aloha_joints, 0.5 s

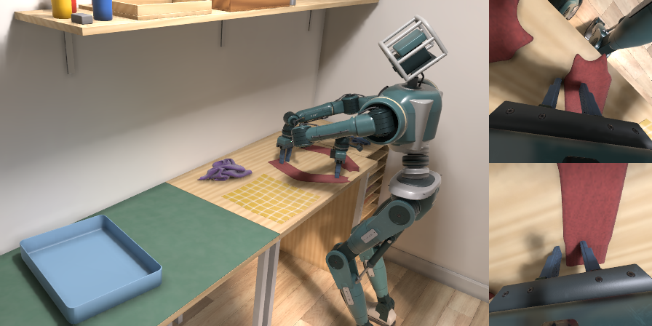R joints 73 -6 -93 45 -99 74 -121, 535 60 794, 1 7 -100, 11 99 7, 37. L joints 68 16 -102 116 65 -87 128, 274 17 794, -2 6 -100, -43 90 7, 35. Torso joints 385. Base. Camera -511 1896 1723, 52 -75 -41, -80 -59 6
[1.181, 0.287, -1.774, 2.016, 1.133, -1.520, 2.237, 0.32, 1.276, -0.108, -1.630, 0.787, -1.729, 1.284, -2.111, 0.33, 0.385, 0.000, 0.000, 0.000]

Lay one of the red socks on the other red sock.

[1.177, 0.314, -1.785, 2.045, 1.129, -1.520, 2.243, 0.00, 1.272, -0.155, -1.629, 0.723, -1.725, 1.283, -2.129, 0.00, 0.384, 0.000, 0.000, -0.001]
